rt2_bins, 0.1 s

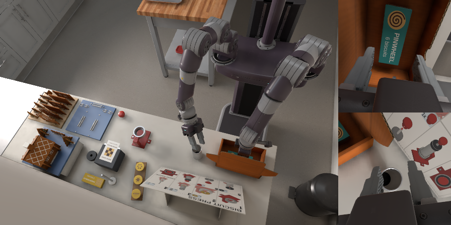R 523 -190 1023, 50 39 -77, 85 -40 35, 41. L 481 16 962, 2 0 -100, -100 -2 -2, 62. Base. Camera 871 -38 2050, -40 -29 -87, -34 93 -16

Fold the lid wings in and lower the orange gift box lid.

0 131 129 128 136 134 139 144 128 128 128 128 128 128 87 128 128 128
